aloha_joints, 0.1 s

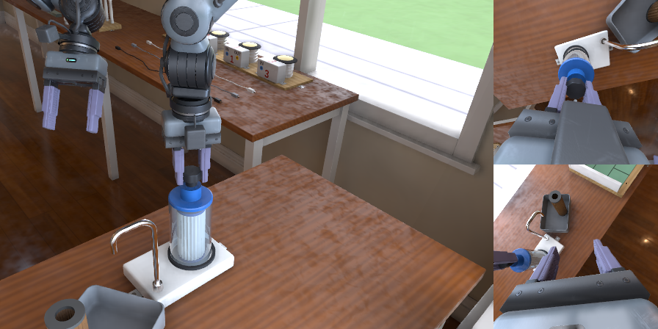R joints 57 66 -114 128 0 -60 -80, 370 -249 1103, 58 0 -82, -1 -100 0, 66. L joints 83 -8 -134 81 -47 -2 -159, 384 -33 1025, 0 0 -100, 33 -94 0, 34. Torso joints 727. Base. Camera 1053 73 1470, -85 -1 -53, -5 100 6
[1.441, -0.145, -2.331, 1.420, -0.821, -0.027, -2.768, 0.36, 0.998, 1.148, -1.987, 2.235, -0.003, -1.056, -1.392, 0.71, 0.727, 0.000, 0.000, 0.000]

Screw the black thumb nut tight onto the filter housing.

[1.445, -0.156, -2.339, 1.414, -0.822, -0.015, -2.800, 0.26, 0.999, 1.149, -1.986, 2.236, -0.005, -1.055, -1.391, 0.71, 0.727, 0.000, 0.000, 0.000]
